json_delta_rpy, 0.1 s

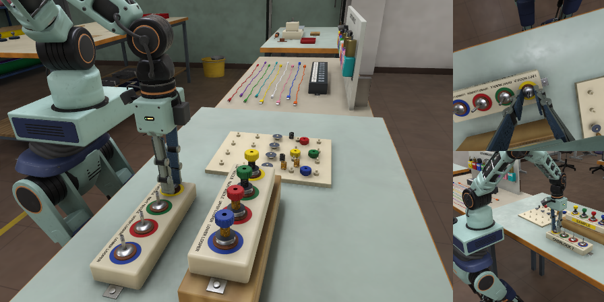R 385 -203 923, 1 0 -100, -1 100 0, 27. Base. Camera 661 -720 1277, -26 85 -46, 96 27 -3

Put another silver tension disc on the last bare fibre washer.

{"arm": {"grip": 0.17}}
